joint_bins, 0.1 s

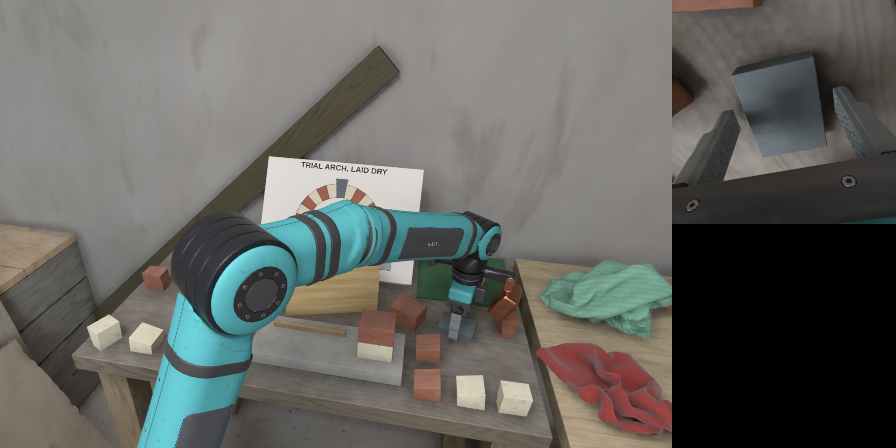R joints 53 17 92 0 70 67, 514 -607 24, 0 0 -100, 86 -51 0, 78. Base. Camera -253 -265 696, 88 -7 -48, -7 -100 2

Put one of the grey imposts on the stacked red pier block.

128 128 128 128 128 128 180 128 128 128
